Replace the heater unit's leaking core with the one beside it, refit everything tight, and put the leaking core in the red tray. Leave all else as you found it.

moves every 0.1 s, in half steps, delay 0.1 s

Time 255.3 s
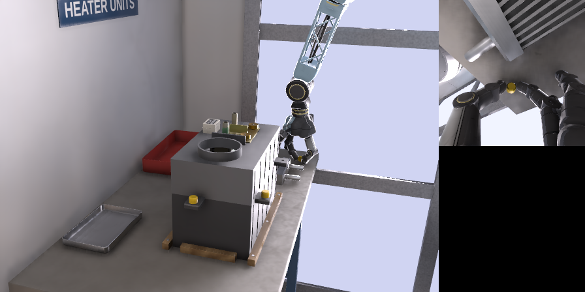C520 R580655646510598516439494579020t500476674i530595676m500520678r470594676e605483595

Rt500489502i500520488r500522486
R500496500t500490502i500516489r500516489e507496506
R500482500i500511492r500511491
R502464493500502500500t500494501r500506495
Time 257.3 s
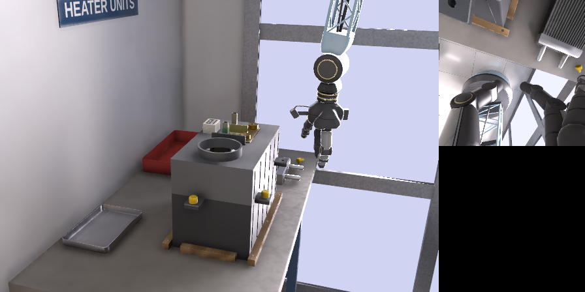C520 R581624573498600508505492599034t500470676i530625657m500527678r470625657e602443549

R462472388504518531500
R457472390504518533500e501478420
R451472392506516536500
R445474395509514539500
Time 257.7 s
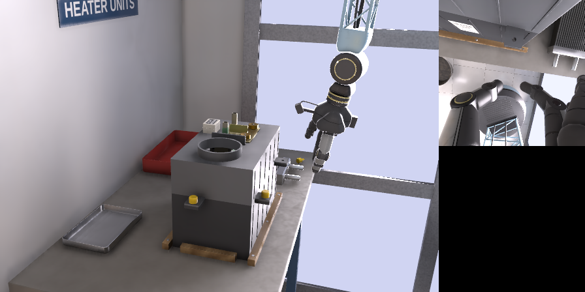C520 R573618551480597513521491597034t500470676i530625657m500527678r470625657e603437534

R441476399510512541500
R437476400511510543500
R434478404513508544500
R431478402514508546500
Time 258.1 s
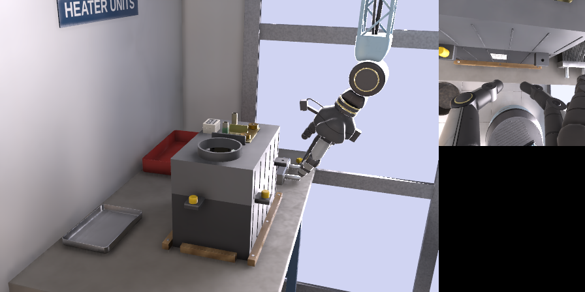C520 R561613531456587522532492594034t500470676i530625657m500527678r470625657e601438514

R429480401516508545500
R432486404515508544500e487562374
R433492406515508544500
R442498418514508540500
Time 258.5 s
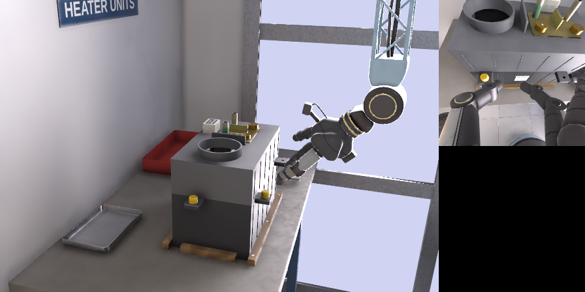C520 R547609513435568534540493591034t500470676i530625657m500527678r470625657e598446491

R458508443511506528500
R475514469507504517500
hold
R497504497
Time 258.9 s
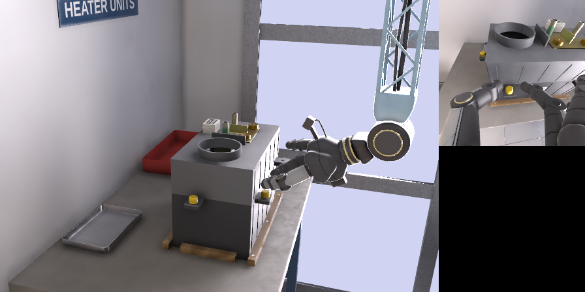C520 R538609501425551542545495589034t500470676i530625657m500527678r470625657e596458475

hold
hold
R495510504
R492520507
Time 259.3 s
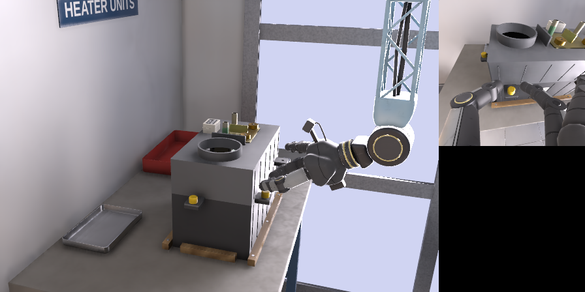C520 R537609500424550542546495589034t500470676i530625657m500527678r470625657e596460474

R489534511
R491542510
R496538506
R498528501
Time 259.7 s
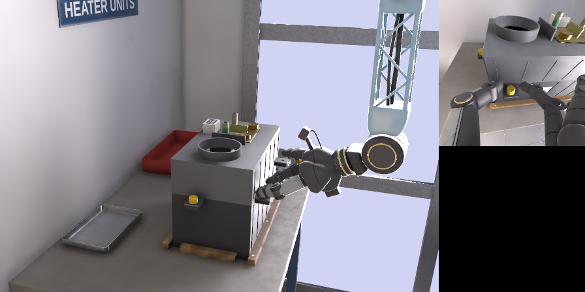C520 R535615502424550542546495589034t500470676i530625657m500527678r470625657e592465475

R500514500
hold
hold
hold
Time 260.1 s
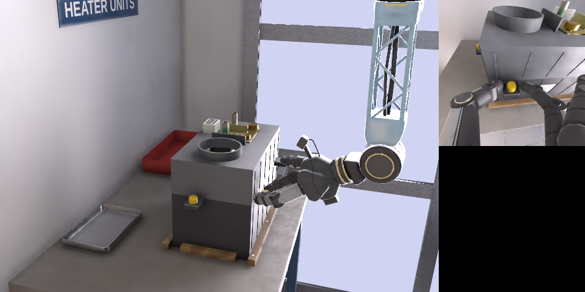C520 R535619502424550542545495589034t500470676i530625657m500527678r470625657e591469474

Rt500504500m500497500
Rt500506500m500496500
Rt500501500m500496500
Rm500496500
Rm500496500
Rm500495500
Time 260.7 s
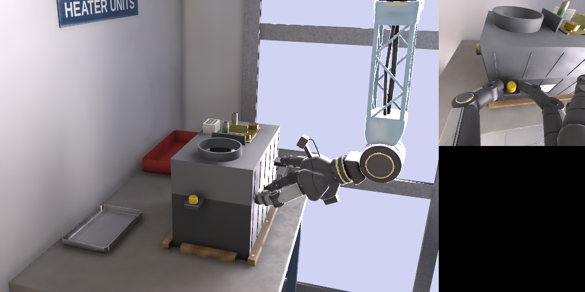C520 R535619502424550542545495589029t500471676i530625657m500523678r470625657e591469474

Rt500512496i500497503m500487495r500497503
Rt500519494i500493506m500478491r500493506
Ri500493506m500479491r500493506
Rt500518494i500492506m500476489r500492506
R503500501t500520492i500492506m500471485r500492506
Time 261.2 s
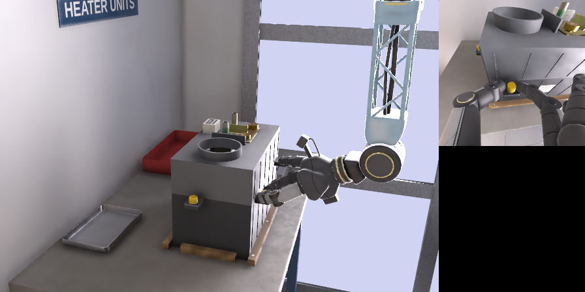C520 R535619502424550542546495589019t500476675i530619662m500518677r470619662e591469474

R504498500t500523490i500492506m500467482r500492506
R506482498502498499500t500524489i500492505m500463479r500492505
R506456498t500526487i500492505m500459475r500492505
R506444498t500528486i500492505m500459474r500492505
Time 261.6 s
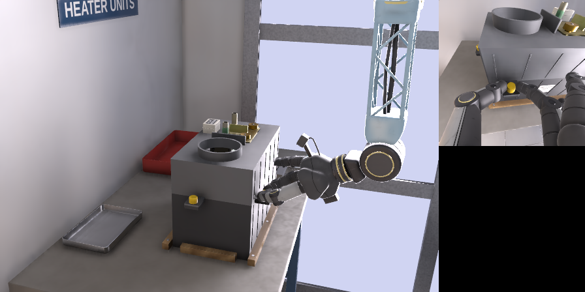C520 R535618502424550542546495589014t500479674i530610669m500516676r470610669e591468475

R504466499t500522490i500492505m500465480r500492505
Rt500517493i500492504m500472486r500492505
R498502501t500511496i500494503m500480491r500493503
Rt500509497m500483493r500498501
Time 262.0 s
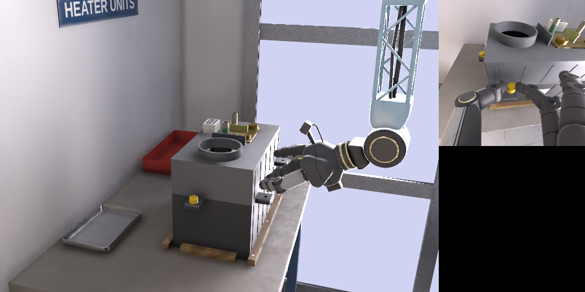C520 R536611502424550541545495589013t500480674i530600674m500516676r470600675e594461475

Ri500497501
Ri500498500r500499500
R500492500t500507497m500488494r500499500
R501476502t500505498i500499500m500491496
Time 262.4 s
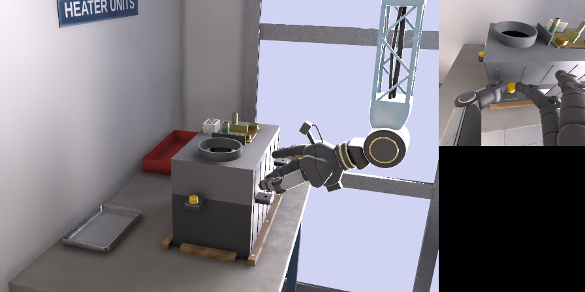C520 R536611502424550541545495589014t500479674i530595676m500516676r470597676e594461475

R510460520497498493500t500503499m500493497r500498500
R528452549492496480500t500503499m500495498
R545458581487494468500
R555476601486490460500t500503499m500496498
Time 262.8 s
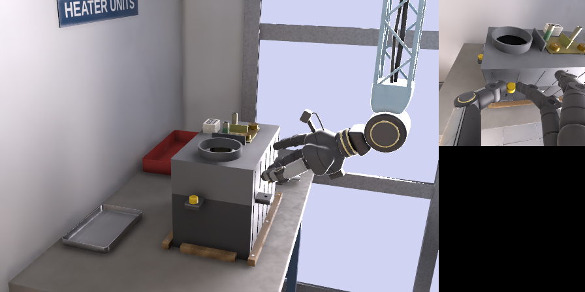C520 R538605506426555539543494590016t500478674i530594676m500517676r470594676e598451481

R560498608487490456500m500494498
R561510609487490456500t500504498m500492497
R561516609487490456500t500505498m500491496
R561520609486490454500t500506498m500490496
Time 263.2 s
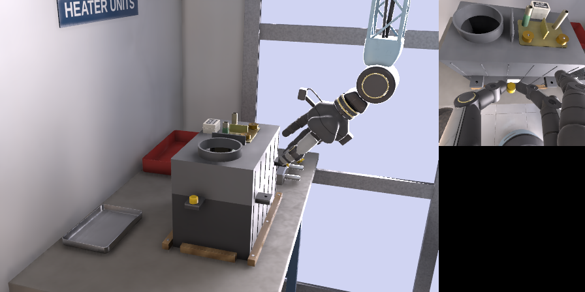C520 R550603525442576529536492593016t500478674i530594676m500517676r470594676e603436505

R559524610487488456500t500507498m500488496
R555524612489488457500m500489496
R551528613492486458500t500509498m500487496
R542528612493484460500
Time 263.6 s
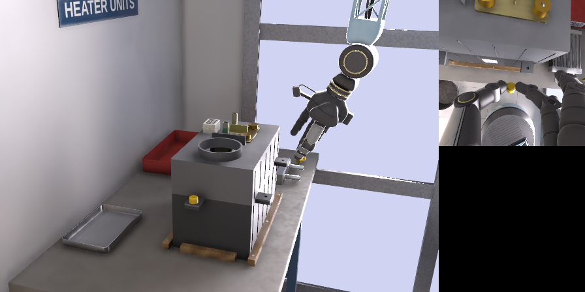C520 R562608546465592518525491596015t500478674i530594676m500516676r470594676e607431527

R539528616494482464500
R533528620496480467500
R527528618497478471500t500510497m500485495
R520528617498476473500
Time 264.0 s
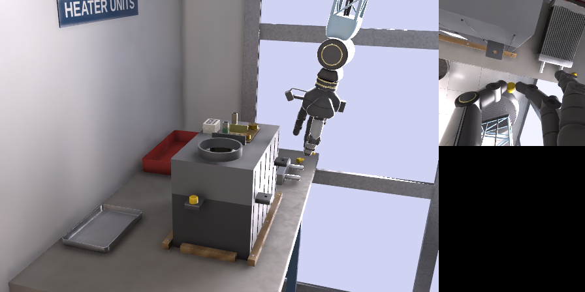C520 R571614569487599510511491599015t500479675i530594676m500516677r470594676e607434544

R515528619499474477500e489544571
R510528619500472478500e491546570
R506528618502472482500e493548569
R499528617503470486500e496548566
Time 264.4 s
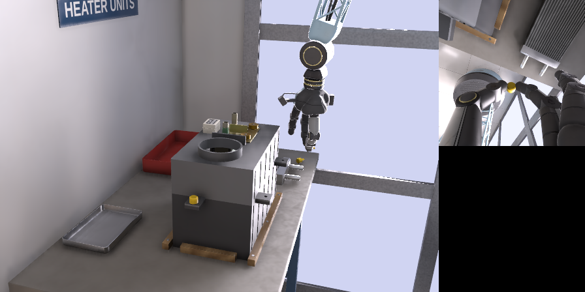C520 R574620592502600508491493599014t500479675i530594676m500517677r470594676e605443559

R494528616503468490500
R491528618503466492500
R489526618502464495500
R485528615502464495500
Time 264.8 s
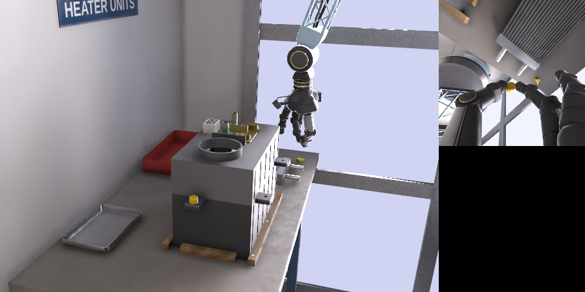C520 R574625616508599510469493595014t500479675i530594676m500517677r470594676e606453574

R485530615503464497500
R485536614503466497500
R486540611503466497500
R485546609503466497500
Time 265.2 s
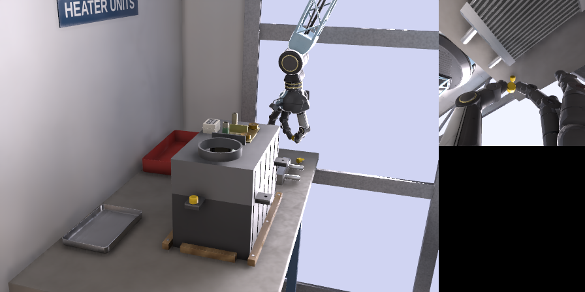C520 R571632640509599513446494584014t500479675i530594676m500517677r470594676e608465588

R485556598504470499500
R490566584504474499500
R492568555504482500500e507576540
R496560527503490501500e501560523
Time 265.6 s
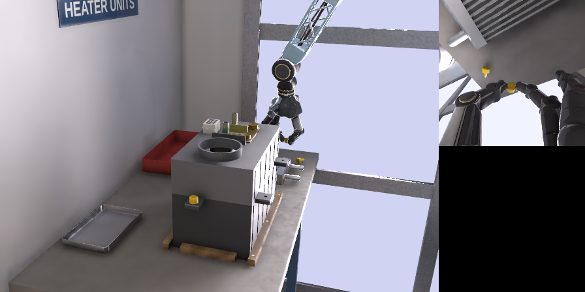C520 R568643660508598515429495570014t500479675i530594676m500517677r470594676e611482601

R498548505e494540507
R499538498e489532500
R499526496t500506498m500490496e492524501
R499512498t500503500m500494498
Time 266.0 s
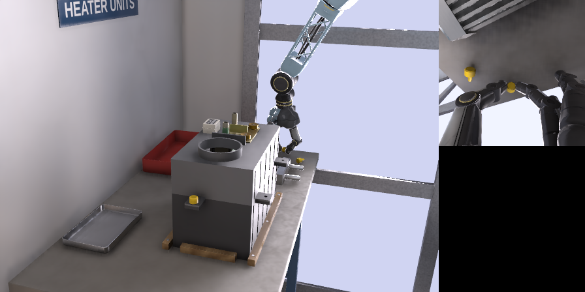C520 R568653664508598516426495567014t500479675i530594676m500517677r470594676e611492604

R499502498i500501500r500502500
Rt500504499m500492497
Rt500505498m500490496r500501500
Rm500491497r500499500
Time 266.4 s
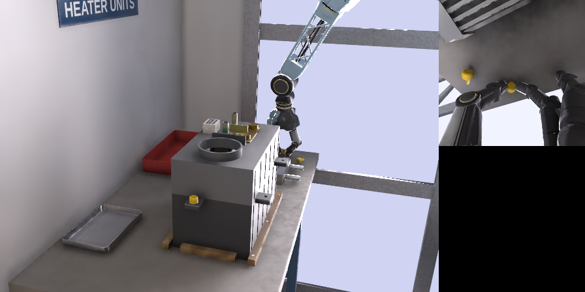C520 R568655664507598517426494567015t500479675i530595676m500517677r470596676e611493604

Rt500501500m500497499
Rt500499500m500501500
Rr500501500
Rt500498501m500501500
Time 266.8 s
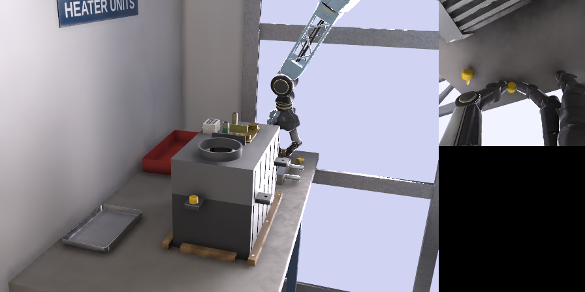C520 R568655664507598517426494567017t500479675i530595676m500518678r470595676e611493604

Rt500498501
Rt500495501m500502500
Rt500492501i500509495m500506500r500509495
Rt500491501i500517491r500517490
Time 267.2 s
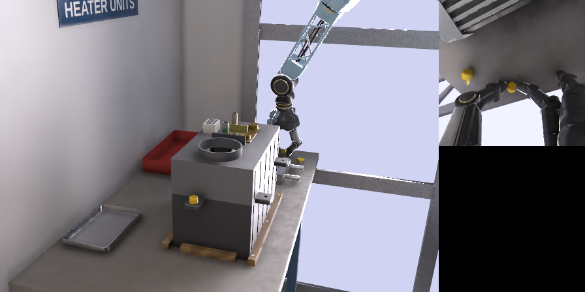C520 R568655664507598517426494567019t500478675i530595676m500520678r470596676e611493604

Rt500490501i500520488r500520487
R501500497t500491501i500516489r500516489
R502488499i500512491r500512491
R501470497t500494501i500509493r500508494
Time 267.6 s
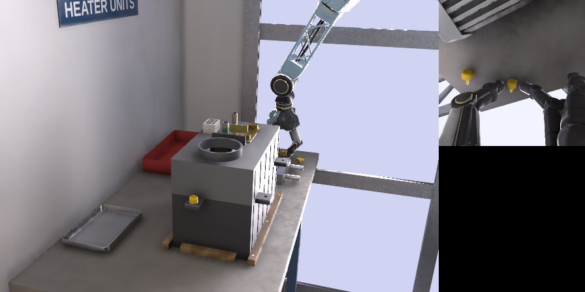C520 R568654664507598517426494567031t500471675i530615665m500526678r470616664e611493604

R501442491500504500500t500500501r500505496
R502424478500506500500t500504500i500502498
R504418451498512501500t500505500i500501499r500501499
R508422424498518501500i500502498
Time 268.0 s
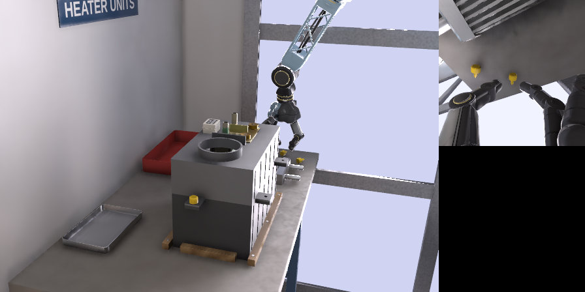C520 R568645662507598517427494568034t500468676i530623658m500526678r470624658e611483602

R512428405496524501500i500503497
R512434399496526501500
R513440396496526500500
R512444394496526500500e498428441
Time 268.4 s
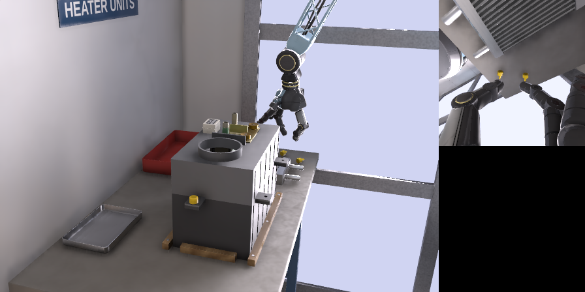C520 R570630645508599514438493578031t500472676i530622659m500526678r470624657e610465591

R512448390496528501500e502432439
R513450392496528501500
R512450390496528501500
R512450390496528501500
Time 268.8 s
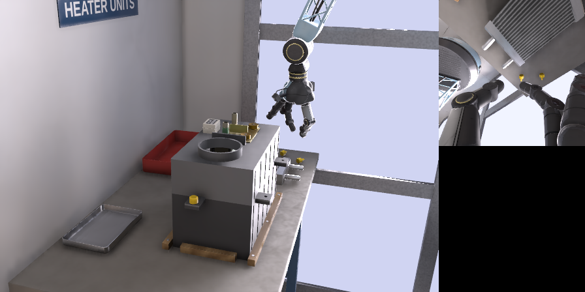C520 R573619623509599511454494589031t500472676i530622659m500526678r470624657e610451577

R514452389496528501500
R514454389494526502500
R512454388496526501500
R512456390496528501500
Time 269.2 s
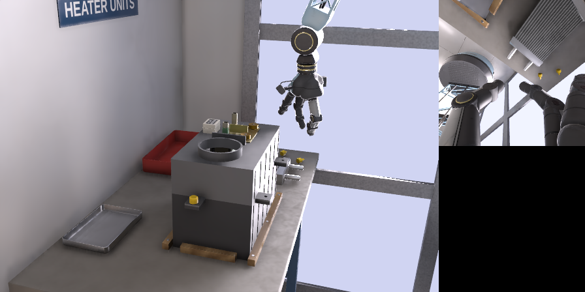C520 R575609601509599508472495596031t500472676i530622659m500526678r470624657e611438562

R513456387496528501500
R514456389496528501500e526450436
R514454389497526503500
R513454387497526503500
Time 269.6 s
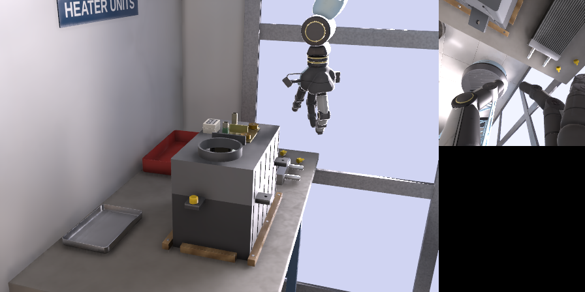C520 R578600579508600504491496600031t500472676i530622659m500526678r470624657e615427547

R513456387497528503500
R513456387496528501500
R514456389499526503500
R514456389499526503500
